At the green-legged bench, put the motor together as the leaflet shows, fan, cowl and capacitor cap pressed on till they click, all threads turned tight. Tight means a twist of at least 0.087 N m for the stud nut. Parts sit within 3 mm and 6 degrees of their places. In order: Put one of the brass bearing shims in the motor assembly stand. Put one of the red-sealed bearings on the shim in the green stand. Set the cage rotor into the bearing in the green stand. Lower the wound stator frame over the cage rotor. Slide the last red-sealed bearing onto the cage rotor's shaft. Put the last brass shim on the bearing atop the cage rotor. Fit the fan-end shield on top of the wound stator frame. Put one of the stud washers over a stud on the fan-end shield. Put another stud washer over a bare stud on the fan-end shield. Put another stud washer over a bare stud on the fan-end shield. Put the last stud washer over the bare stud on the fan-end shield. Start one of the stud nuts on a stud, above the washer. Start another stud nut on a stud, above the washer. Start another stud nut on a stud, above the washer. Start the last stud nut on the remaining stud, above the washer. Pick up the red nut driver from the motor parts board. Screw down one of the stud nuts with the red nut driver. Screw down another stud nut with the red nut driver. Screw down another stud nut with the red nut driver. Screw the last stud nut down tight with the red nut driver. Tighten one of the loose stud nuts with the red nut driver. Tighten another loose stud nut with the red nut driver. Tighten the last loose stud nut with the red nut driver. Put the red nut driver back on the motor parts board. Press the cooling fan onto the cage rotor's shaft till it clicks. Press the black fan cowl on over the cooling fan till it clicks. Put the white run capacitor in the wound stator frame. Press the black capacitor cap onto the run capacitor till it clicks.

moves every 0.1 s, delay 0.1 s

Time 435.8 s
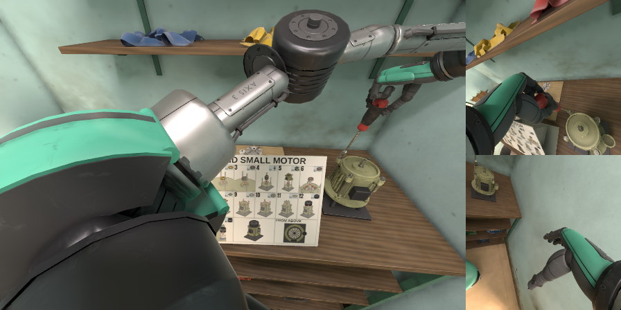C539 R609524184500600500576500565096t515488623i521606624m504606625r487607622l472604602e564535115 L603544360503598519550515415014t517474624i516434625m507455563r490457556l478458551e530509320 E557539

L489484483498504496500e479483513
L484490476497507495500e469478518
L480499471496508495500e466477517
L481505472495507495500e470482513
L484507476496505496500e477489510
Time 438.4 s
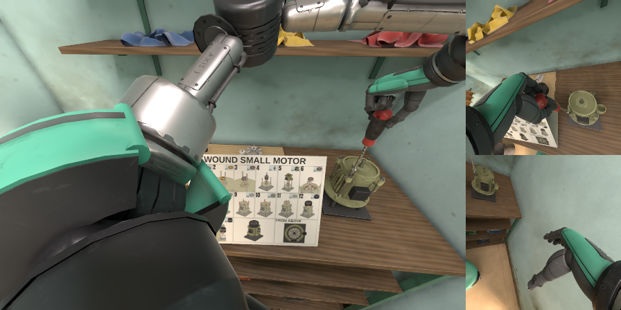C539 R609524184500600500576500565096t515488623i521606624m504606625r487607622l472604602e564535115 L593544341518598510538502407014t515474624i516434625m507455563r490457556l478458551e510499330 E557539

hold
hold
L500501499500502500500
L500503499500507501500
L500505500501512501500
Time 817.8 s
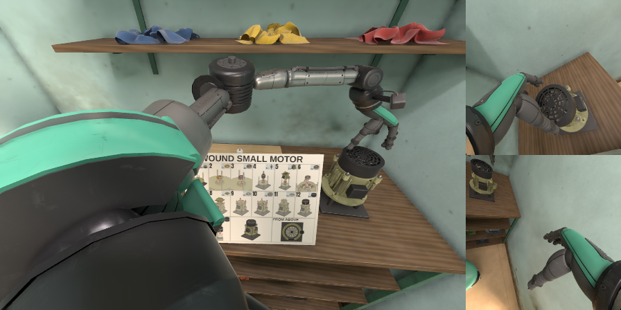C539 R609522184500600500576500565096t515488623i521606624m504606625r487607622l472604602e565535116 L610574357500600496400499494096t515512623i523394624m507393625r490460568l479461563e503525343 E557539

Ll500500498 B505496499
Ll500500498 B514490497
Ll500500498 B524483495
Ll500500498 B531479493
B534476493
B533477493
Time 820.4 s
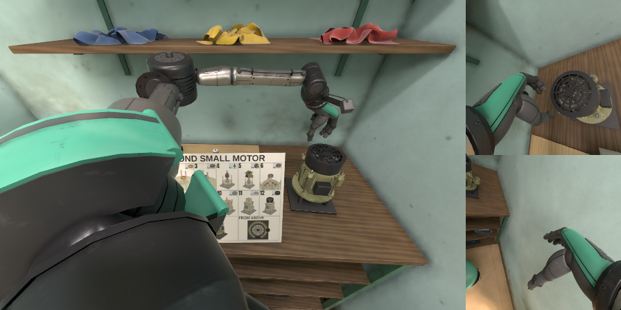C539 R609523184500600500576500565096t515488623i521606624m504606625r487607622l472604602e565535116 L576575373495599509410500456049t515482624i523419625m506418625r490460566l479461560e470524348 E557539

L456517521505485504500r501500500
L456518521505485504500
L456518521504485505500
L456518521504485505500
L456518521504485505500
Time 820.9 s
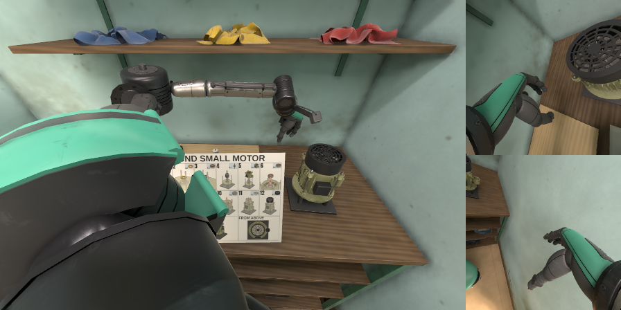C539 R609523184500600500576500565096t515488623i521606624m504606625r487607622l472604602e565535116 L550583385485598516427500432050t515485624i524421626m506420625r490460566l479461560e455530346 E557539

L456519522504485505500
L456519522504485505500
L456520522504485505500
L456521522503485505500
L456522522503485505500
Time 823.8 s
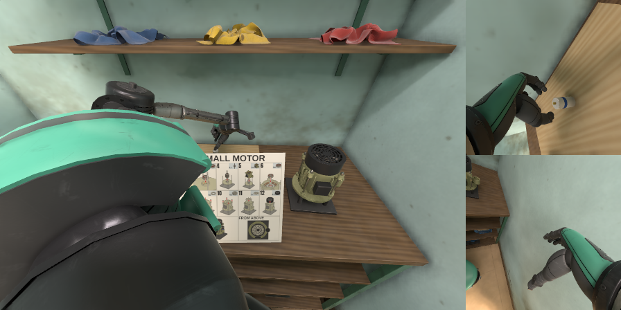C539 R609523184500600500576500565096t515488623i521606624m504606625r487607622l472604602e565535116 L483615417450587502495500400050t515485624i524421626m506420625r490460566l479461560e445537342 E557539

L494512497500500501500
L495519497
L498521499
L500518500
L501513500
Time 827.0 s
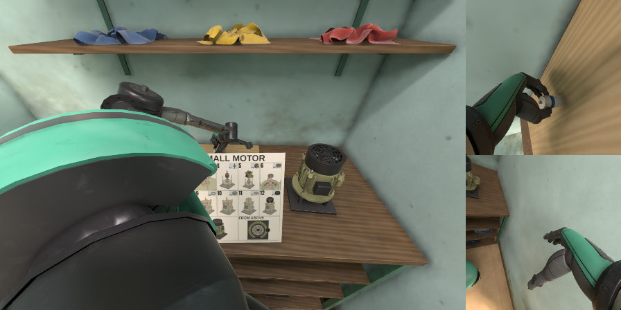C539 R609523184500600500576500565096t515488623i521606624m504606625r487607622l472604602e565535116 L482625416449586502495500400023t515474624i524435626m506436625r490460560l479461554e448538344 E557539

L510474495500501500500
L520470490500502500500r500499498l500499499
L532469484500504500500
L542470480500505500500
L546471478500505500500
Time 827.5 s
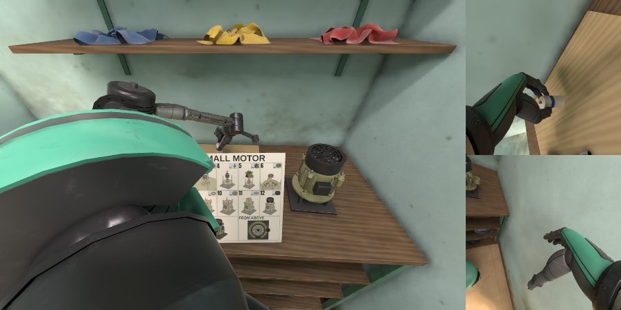C539 R609523184500600500576500565096t515488623i521606624m504606625r487607622l472604602e565535116 L490613412450586504492500400023t515474624i524435626m506436625r490459557l478459552e446537343 E557539

L548471478500505500500r499498499l500499499
L547471478500505500500
L547471477500505500500e525491509
Re501500500 L547471477500505500500e528490509
L547471477500505500500e530489509
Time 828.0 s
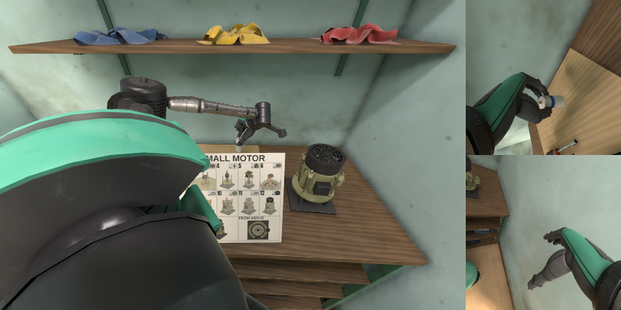C539 R609523184500600500576500565096t515488623i521606624m504606625r487607622l472604602e565535116 L513599401451587509483500402023t515474624i524435626m506436625r490457556l478458551e454535346 E557539

L546473477499505501500e532491506
L547470477499505500500e534489505
L547470478500505500500e537489504
L547471478500505500500e538489502
L547471477500505500500e539485499
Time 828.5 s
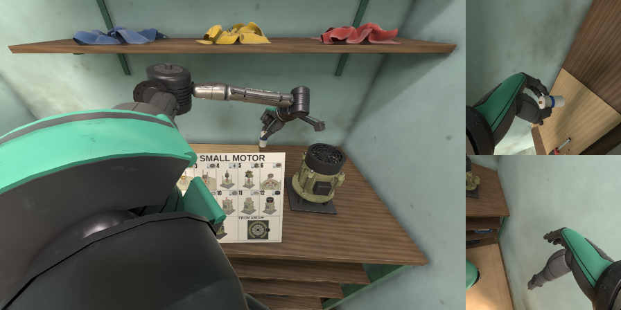C539 R609523184500600500576500565096t515488623i521606624m504606625r487607622l472604602e566535116 L535585390452587513475500403023t515474624i524435626m506436625r490457556l478458551e470529349 E557539

L547472477500505500500e539487497
L547472477500505500500e540488494
Re499498499 L548471477500505500500
L548475477500505500500
L550479476500505499500
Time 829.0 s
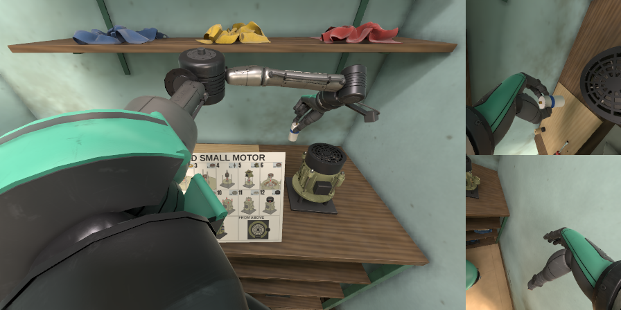C539 R609522184500600500576500565096t515488623i521606624m504606625r487607622l472604602e566535116 L562569378453586517466500406023t515474624i524435626m506436625r490457556l478458551e491522347 E557539

L551488475500505499500
L553493475500504500500
L554496475500504500500
L554499474
L553501474501502499500
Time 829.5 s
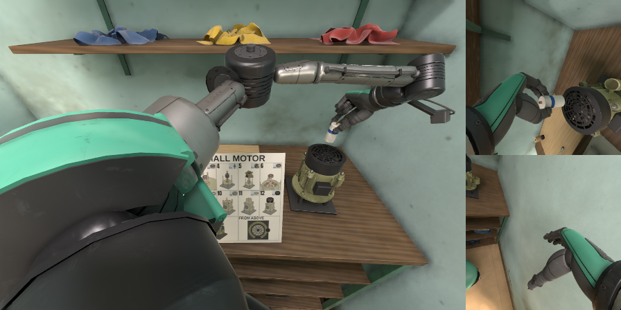C539 R609523184500600500576500565096t515488623i521606624m504606625r487607622l472604602e565535116 L588563365454587520459499409023t515474624i524435626m506436625r490457556l478458551e515520337 E557539

L543515479
L526534488e524516478
L510548496
L501549501500501499500
L499543502
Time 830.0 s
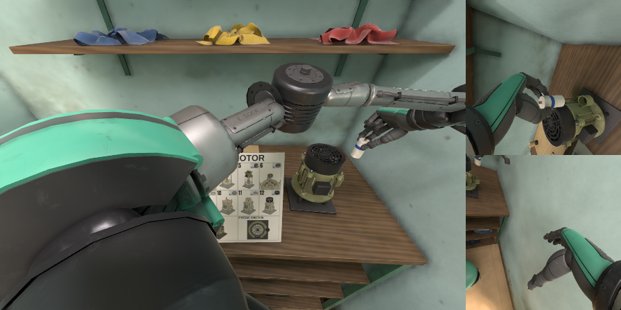C539 R609523184500600500576500565096t515488623i521606624m504606625r487607622l472604602e565535116 L606575357455587521457500410023t515474624i524435626m506436625r490457556l478458551e532526323 E557539

L499536501
L500528499
L500521499
L500514500
L500509500
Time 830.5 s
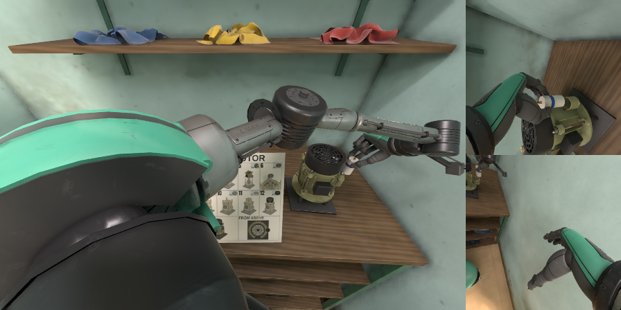C539 R609523184500600500576500565096t515488623i521606624m504606625r487607622l472604602e565535116 L606592357455587521457500410023t515474624i524435626m506436625r490457556l478458551e532535323 E557539

L499505500
hold
L500500501
hold
hold
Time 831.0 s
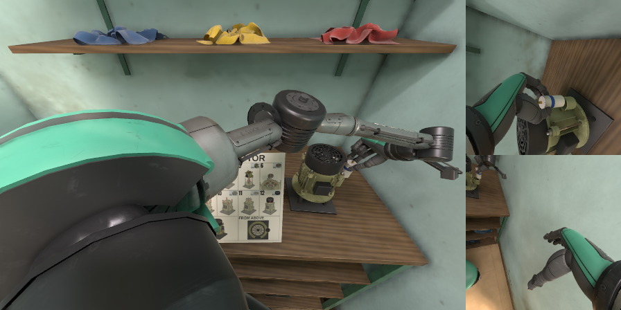C539 R609523184500600500576500565096t515488623i521606624m504606625r487607622l472604602e566535116 L606595357455587521457500410023t515474624i524435626m506436625r490457556l478458551e533537322 E557539

L499500500500500501500
L497501501499500502500t501483496i498511497m501507498
L496502502
L496502502498499502500
L496502502498500503500
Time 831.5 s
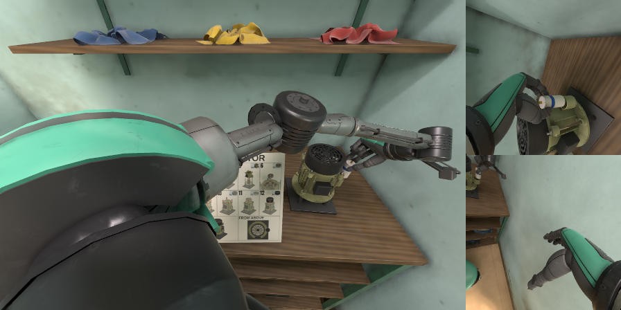C539 R609523184500600500576500565096t515488623i521606624m504606625r487607622l472604602e565535116 L606595357454586521456499410023t515474624i524435626m506436625r490457556l478458551e533537323 E557539

L497503501
L498504501499500503500
L499505501500500504500
L500505500500500504500
L501504499
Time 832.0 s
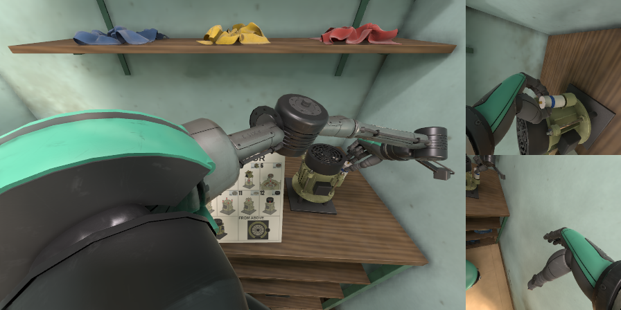C539 R609523184500600500576500565096t515488623i521606624m504606625r487607622l472604602e566535116 L604597358449584519457494410023t515474624i524436626m507436625r490457556l478458551e534538321 E557539

L501502500
L501502500
L500501500500500499500
L500500499500500498500
L500500500500500497500
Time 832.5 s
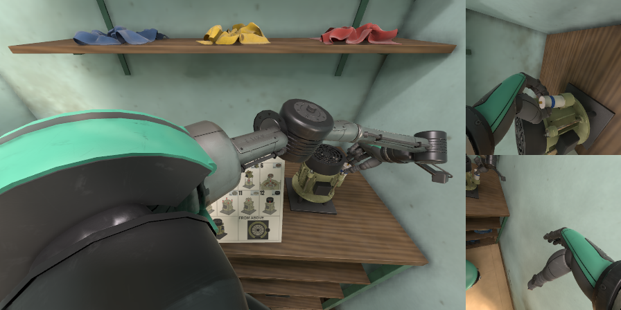C539 R609523184500600500576500565096t515488623i521606624m504606625r487607622l472604602e565535116 L604599358448583519457493410023t515474624i524436626m507436625r490457556l478458551e535540319 E557539

L499500500500500496500
L498501500499500496500e491495510
L497501500499500495500e490494512
L497501500499500495500
L496503500499499496500
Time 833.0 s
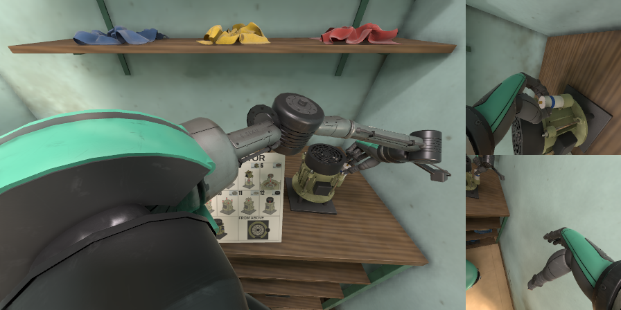C539 R609523184500600500576500565096t515488623i521606624m504606625r487607622l472604602e565535116 L604599358454587519456496410023t515474624i524436626m507436625r490457556l478458551e532538324 E557539

L497503500499499497500t503483495
L498505500500500498500
L499506500
L499506500500500499500
L500506500
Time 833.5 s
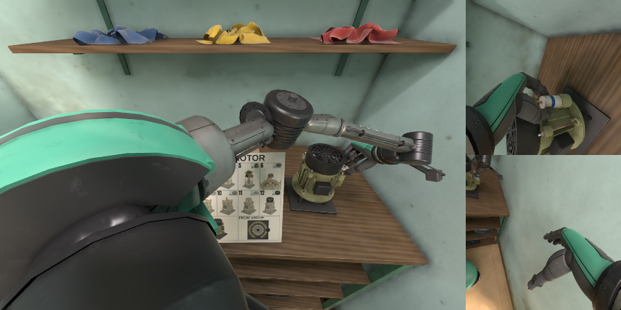C539 R609522184500600500576500565096t515488623i521606624m504606625r487607622l472604602e566535116 L603601358458589518457498410023t516474624i524435626m507436625r490457556l478458551e529538327 E557539

L500505500
L500505500
L500505500
L500505499
L500504499
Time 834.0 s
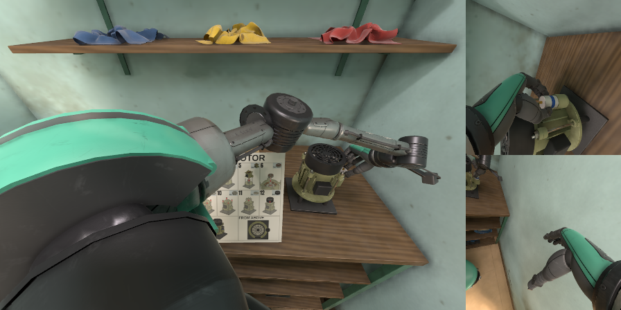C539 R609522184500600500576500565096t515488623i521606624m504606625r487607622l472604602e566535116 L603605358459589518457498410023t516474624i524435626m507436625r490457556l478458551e529540326 E557539

L500504500
L500504500
hold
L500503500
hold
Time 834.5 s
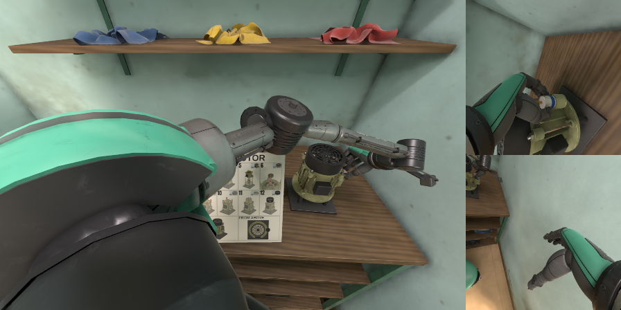C539 R609522184500600500576500565096t515488623i521606624m504606625r487607622l472604602e566535116 L603606358459589518457498410023t516474624i524435626m507436625r490457556l478458551e529541326 E557539

hold
hold
L500500501
hold
hold
hold
L500500500
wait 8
Lt500490498i499506499m500503499
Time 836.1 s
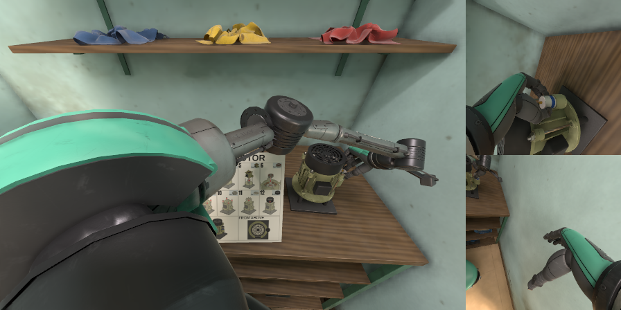C539 R609522184500600500576500565096t515488623i521606624m504606625r487607622l472604602e566535116 L603606358459589518457498410023t516474624i524436626m507436625r490457556l478458551e529541326 E557539

Lt500499500i500501500m500501500
Lt500501500i500499500m500499500
Lt500501500i500498500m500498500
Lt500502500i500498500m500497500
Lt500502500i500497500m500497500
Lt500508500i500491500m500492500r500501502l500501501
Lt500508500i500490499m500490500r500502506l501502505
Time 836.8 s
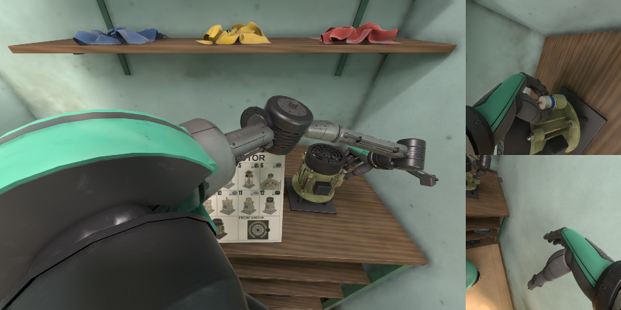C539 R609522184500600500576500565096t515488623i521606624m504606625r487607622l472604602e566535116 L603606358459589518457498410030t515477625i524433626m507433625r490457556l478458551e529541326 E557539

Lt500505500r500502504l500501504
Lr501503504l501501503
Lm499499500r501502504l501502503
Ll501502503
Lr500500502
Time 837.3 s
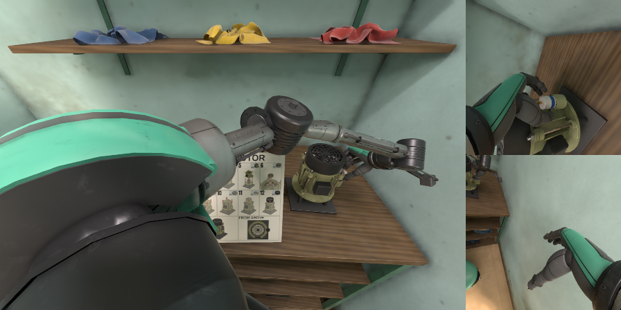C539 R609522184500600500576500565096t515488623i521606624m504606625r487607622l472604602e566535116 L603606358459589518457498410046t515484625i524423625m507423625r490460562l478461555e529541326 E557539

Lr499500502l500500502
L500497500
L499493499
L499484499r500499501l500499501
L499474500
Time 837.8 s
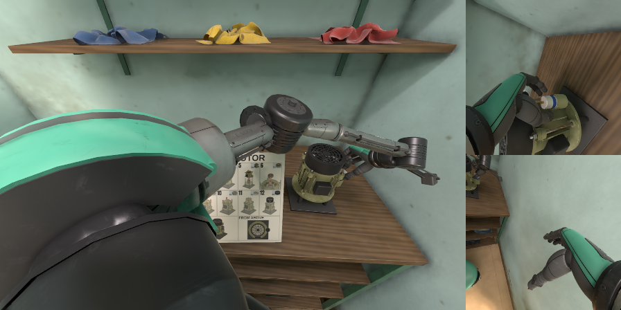C539 R609522184500600500576500565096t515488623i521606624m504606625r487607622l472604602e566535116 L603604358459589518457498410046t515484625i524423625m506423625r490461565l479462559e529540326 E557539

L500462500
L500453500
L498447501
Re500500499 L494445503e493472505
L482455508500498501500
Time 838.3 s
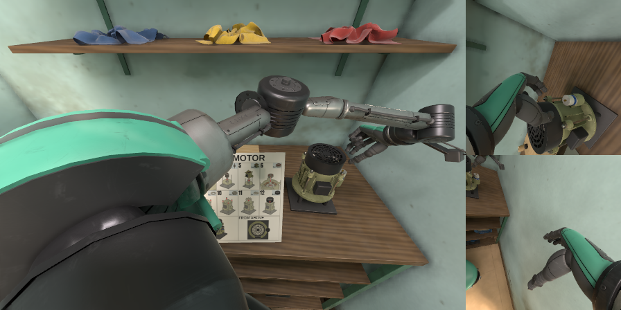C539 R609522184500600500576500565096t515488623i521606624m504606625r487607622l472604602e566535116 L602583358459589518457498410046t515484625i524423625m506423625r490460566l478461559e526532329 E557539

L465474516500496501500
L452493523500494501500
L447501526500494501500
L446505525500494501500e454500524
L447508524500494501500e455500520
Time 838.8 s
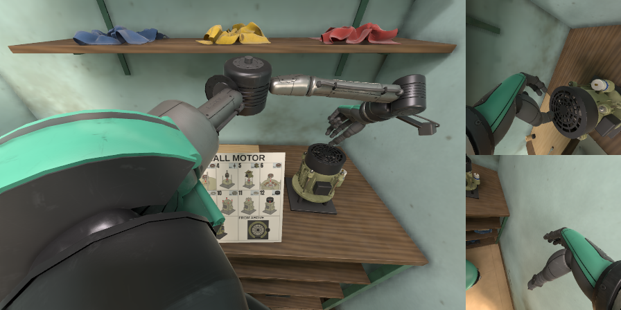C539 R609522184500600500576500565096t515488623i521606624m504606625r487607622l472604602e566535116 L583574367457589515463498407046t515484625i524423625m506423625r490460566l478461559e511525340 E557539

L448512523500494501500e457502516
L450515523500494501500
L449518523500494501500
L450517524500494501500
L449518524500494501500
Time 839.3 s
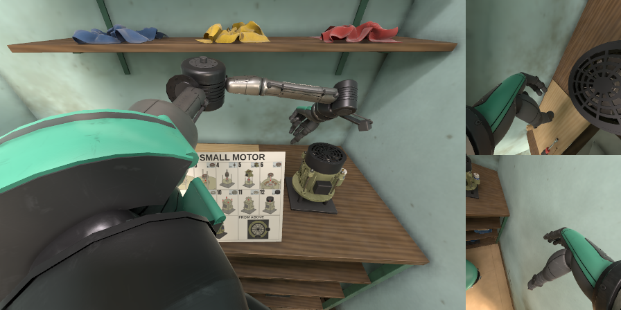C539 R609522184500600500576500565096t515488623i521606624m504606625r487607622l472604602e566535116 L559579378455589512472499404046t515484625i524423625m506423625r490460566l478461559e488526348 E557539

L450518523500494501500
L450518523500495501500
L451518523500495500500e462506498
L450518523500494500500e463504496
L450517523500494501500
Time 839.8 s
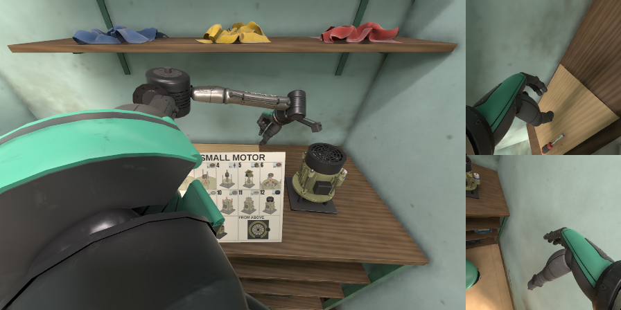C539 R609522184500600500576500565096t515488623i521606624m504606625r487607622l472604602e566535116 L533589390454588507481498402046t515484625i524423625m506423625r490460566l478461559e467531349 E557539

L450518523500495501500
L450518523501495500500
L450518523501494500500
L450518523500494501500
L451517523500495501500
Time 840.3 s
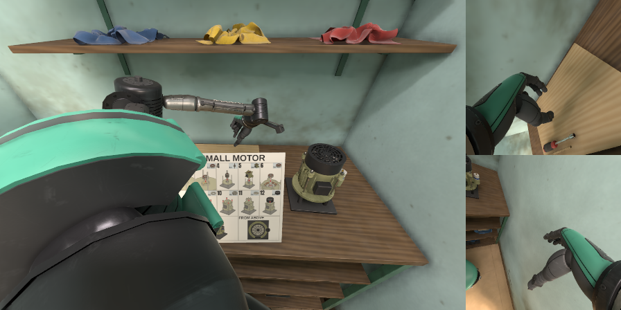C539 R609522184500600500576500565096t515488623i521606624m504606625r487607622l472604602e566535116 L507599401453588503492499400046t515484625i524423625m506423625r490460566l478461559e451535345 E557539

L450517523500495501500
L450518523501495500500
L450518523501494500500
L450518523501494500500
L450517523500494501500
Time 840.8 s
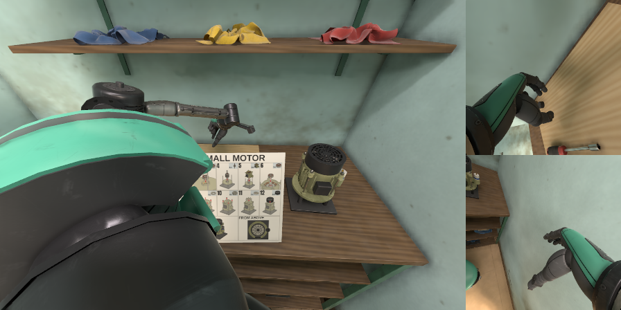C539 R609522184500600500576500565096t515488623i521606624m504606625r487607622l472604602e566535116 L479609414451587498502499400046t515484625i524423625m506423625r490460566l478461559e441536340 E557539

L450518523500495501500
L451518523500495500500
L450518523501495500500
L451517523501495500500
L455517521501495501500
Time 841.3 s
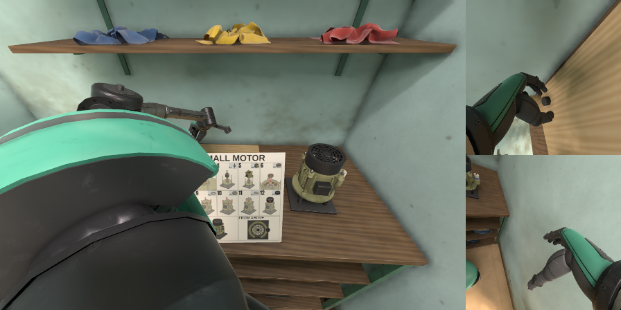C539 R609522184500600500576500565096t515488623i521606624m504606625r487607622l472604602e566535116 L453618426451587493512499401046t515484625i524423625m506423625r490460566l478461559e439537339 E557539

L460515519500496501500
L465513516500496500500
L471510514501497500500
L478509511501498500500
L484507508501498500500
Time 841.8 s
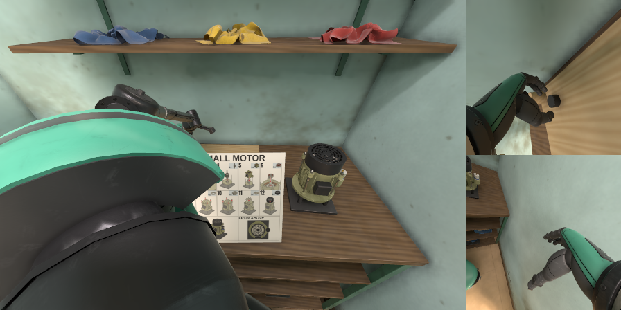C539 R609522184500600500576500565096t515488623i521606624m504606625r487607622l472604602e566535116 L435625434451587490519499402046t515484625i524423625m506423625r490460566l478461559e445539342 E557539

L488505506
L492503504
L495502502
L499501501500500500500
hold
